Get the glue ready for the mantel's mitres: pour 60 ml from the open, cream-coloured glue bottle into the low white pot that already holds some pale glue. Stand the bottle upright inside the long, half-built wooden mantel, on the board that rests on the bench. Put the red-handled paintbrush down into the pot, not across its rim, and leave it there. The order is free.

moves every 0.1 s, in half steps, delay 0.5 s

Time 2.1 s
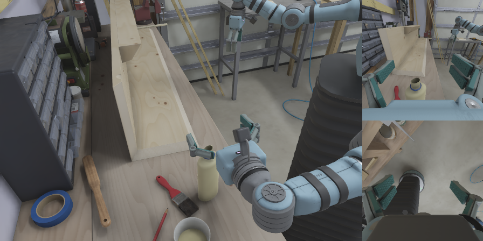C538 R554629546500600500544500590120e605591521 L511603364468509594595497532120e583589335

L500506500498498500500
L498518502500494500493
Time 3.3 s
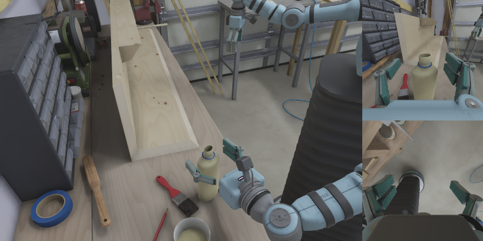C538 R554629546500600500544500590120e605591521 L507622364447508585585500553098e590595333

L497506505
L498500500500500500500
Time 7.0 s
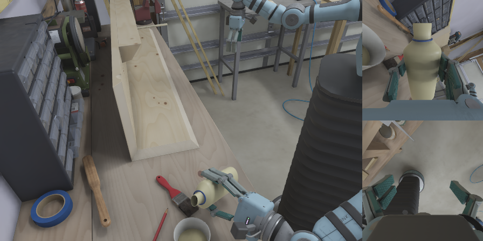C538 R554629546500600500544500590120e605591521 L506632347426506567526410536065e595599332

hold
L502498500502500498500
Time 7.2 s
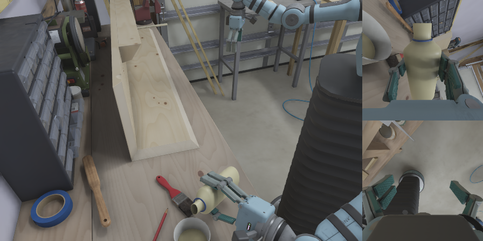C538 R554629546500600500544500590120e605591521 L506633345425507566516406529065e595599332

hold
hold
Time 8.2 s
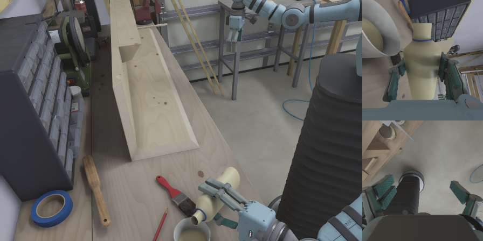C538 R554629546500600500544500590120e605591521 L506634342424509564506402521065e595600333

L500498508504500497500
L497496515507500494500
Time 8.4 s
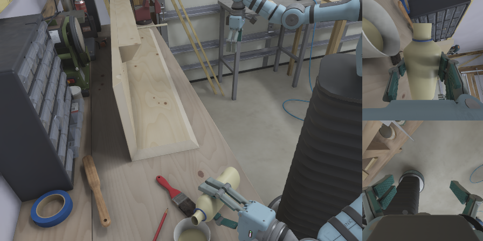C538 R554629546500600500544500590120e605591521 L506634342424509564506402521065e595600333

L495494517511500492500
L497492517516500490500
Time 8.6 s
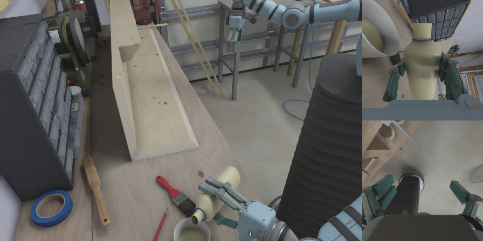C538 R554629546500600500544500590120e605591521 L506634342424509564506402521065e595600333

L500490512520500488500
L501488506520500486500
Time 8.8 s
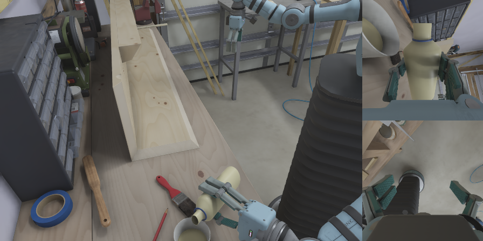C538 R554629546500600500544500590120e605591521 L506634342424509564506402521065e595600333

L502488502516500487500
L502488500512500491500
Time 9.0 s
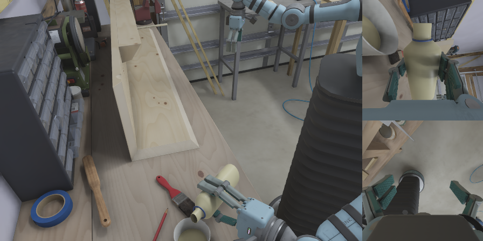C538 R554629546500600500544500590120e605591521 L506634344424509564505402519065e596599332

hold
L500496502
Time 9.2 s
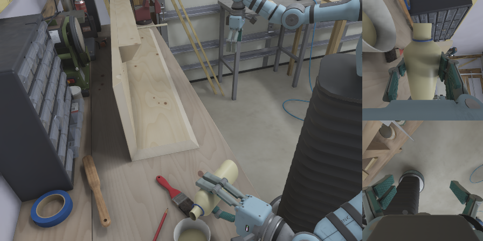C538 R554629546500600500544500590120e605591521 L505633345424508565501401514065e596599332

hold
hold
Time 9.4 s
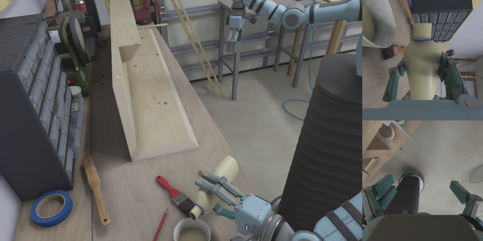C538 R554629546500600500544500590120e605591521 L505632346424507565495400505065e596598332

hold
hold
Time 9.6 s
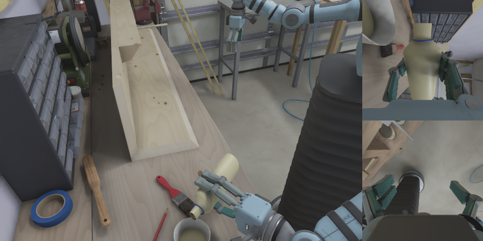C538 R554629546500600500544500590120e605591521 L505631346425507565492400501065e596597331

hold
hold
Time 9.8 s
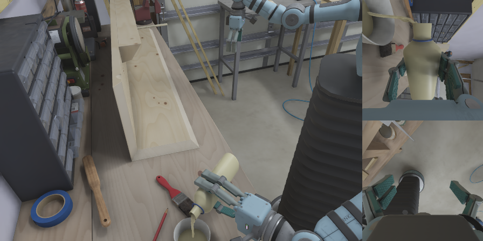C538 R554629546500600500544500590120e605591521 L505631346425506565492400501065e596597331

hold
hold
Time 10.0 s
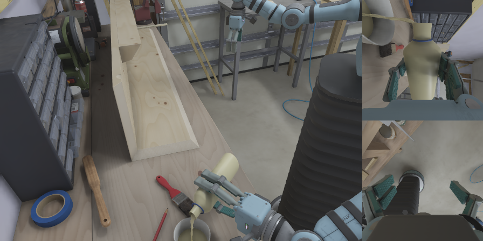C538 R554629546500600500544500590120e605591521 L505631346425506565492400501065e596597331

hold
hold
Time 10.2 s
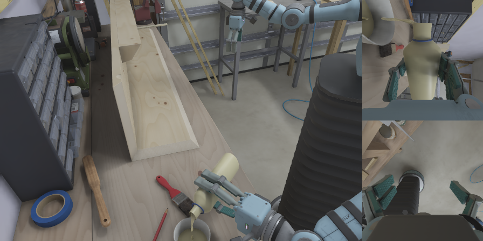C538 R554629546500600500544500590120e605591521 L505631346425506565492400501065e596597331

hold
hold
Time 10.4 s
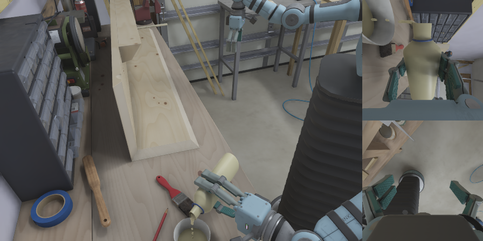C538 R554629546500600500544500590120e605591521 L505631346425506565492400501065e596597331

L502496500505500497500
L502494500507500494500
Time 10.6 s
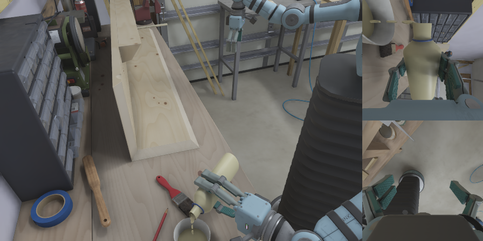C538 R554629546500600500544500590120e605591521 L505631346425506565492400501065e596597331

hold
hold
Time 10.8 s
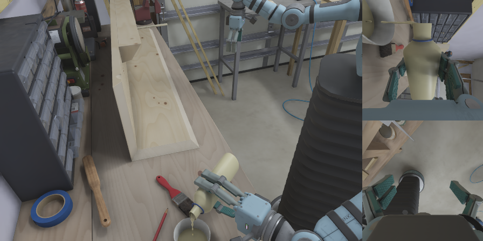C538 R554629546500600500544500590120e605591521 L505631346425506565492400501065e596597331

hold
hold
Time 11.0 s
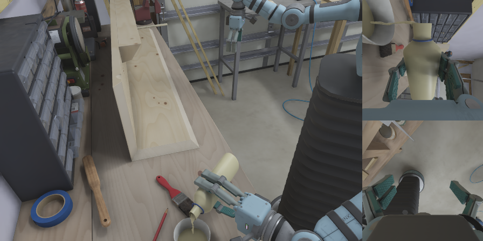C538 R554629546500600500544500590120e605591521 L505631346425506565492400501065e596597331

hold
hold
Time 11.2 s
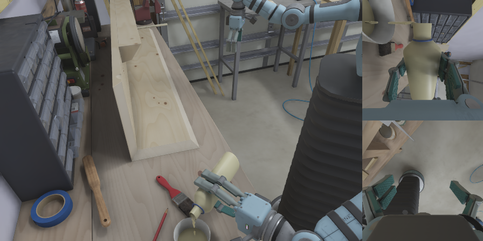C538 R554629546500600500544500590120e605591521 L505630346425506566490401498065e596597331

hold
hold
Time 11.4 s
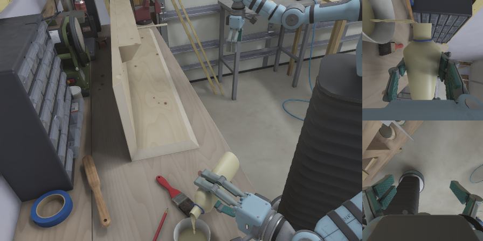C538 R554629546500600500544500590120e605591521 L505630346425506566490401498065e596597331

L500496500504500497500
L500494500505500497500
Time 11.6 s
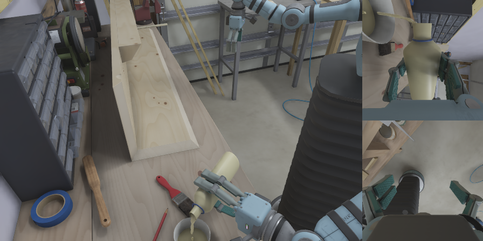C538 R554629546500600500544500590120e605591521 L505630346425506566490401498065e596597331

hold
hold
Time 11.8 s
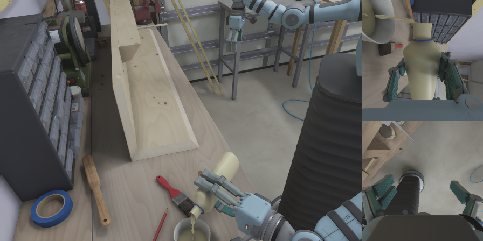C538 R554629546500600500544500590120e605591521 L505630346425506566490401498065e596597331

hold
hold
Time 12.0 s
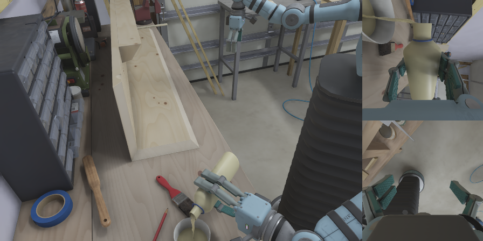C538 R554629546500600500544500590120e605591521 L505630346425506566490401498065e596597331

hold
hold
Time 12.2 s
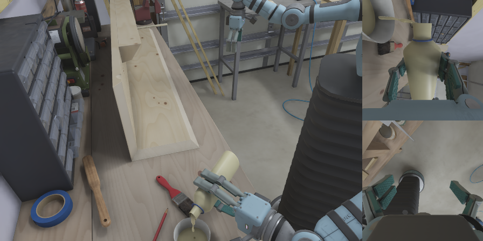C538 R554629546500600500544500590120e605591521 L505630346425506566489401496065e595597331

L502496502502500498500
L502496502504500497500
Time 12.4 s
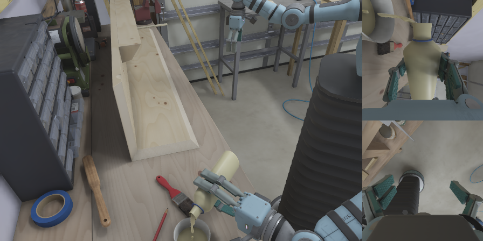C538 R554629546500600500544500590120e605591521 L505630346425506566489401496065e595597331

L500496502
hold
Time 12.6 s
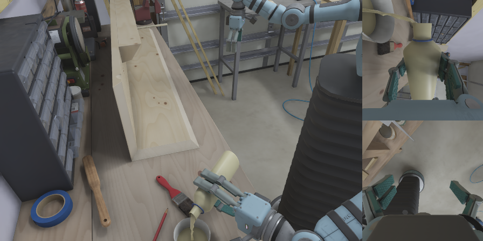C538 R554629546500600500544500590120e605591521 L505630346425506566489401496065e595597331

hold
hold
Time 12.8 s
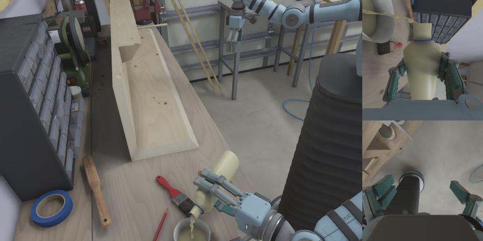C538 R554629546500600500544500590120e605591521 L505630346425506566488401496065e595597331

hold
L502498500
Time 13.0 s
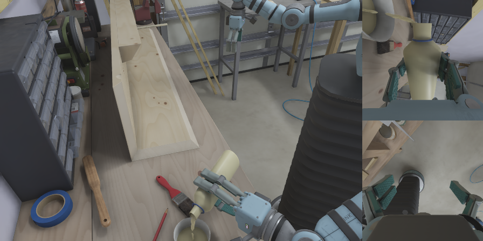C538 R554629546500600500544500590120e605591521 L505630346425506566487401494065e596596331

hold
L502498500502500500500
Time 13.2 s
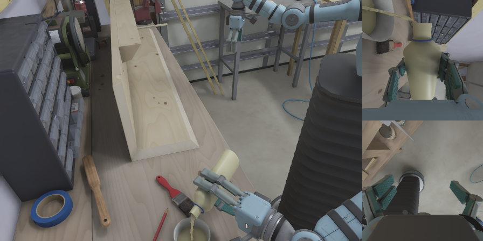C538 R554629546500600500544500590120e605591521 L505629346425506566487401494065e595596331

L500496500504500497500
hold
